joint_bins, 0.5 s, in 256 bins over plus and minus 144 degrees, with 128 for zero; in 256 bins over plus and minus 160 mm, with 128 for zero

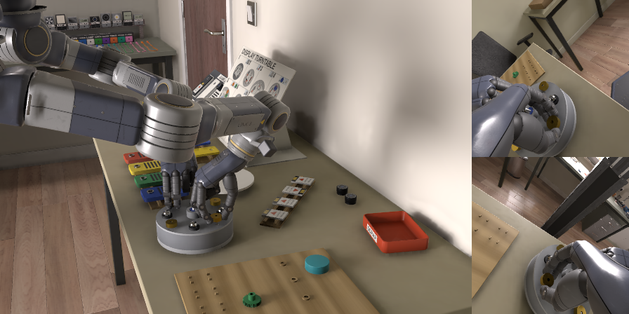R joints 1 75 -90 43 103 -108 -139, 464 -43 70, 0 0 -100, -100 -5 0, 15, tips 15 32 124, 23 62 125, 6 62 124, -10 43 56, -22 41 51. L joints 49 67 -102 102 90 -56 -44, 382 60 64, 0 0 -100, 4 100 0, 15, tips 14 -33 124, 24 -63 125, 6 -62 124, -9 -40 60, -21 -40 54. Torso joints 589. Base. Camera 345 -1062 596, 15 92 -36, 99 -17 -2

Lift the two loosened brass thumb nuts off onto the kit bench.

128 128 128 128 128 128 128 1 128 128 128 128 128 128 128 128 128 128 128 128 128 128 128 135 112 124 143 77 118 189 1 128 128 128 128 129 127 128 129 128 128 127 126 128 127 126 128 128 128 128
